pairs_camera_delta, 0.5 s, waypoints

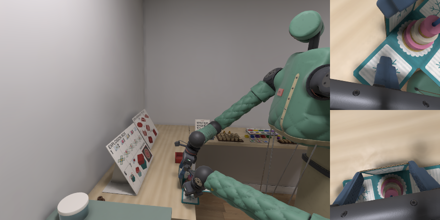R 89 340 909, -39 89 23, 11 -21 97, 86. L 119 428 834, -23 69 68, 92 -8 39, 0. Base. Camera 1457, 0 -98 -20

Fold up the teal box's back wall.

R: position x=+43 y=+5 z=-4 rotation rx=+1.9 ry=-3.8 rz=+18.0 grip=-2 | L: position x=+0 y=+3 z=+0 rotation rx=-0.2 ry=-0.1 rz=-0.2 grip=+1
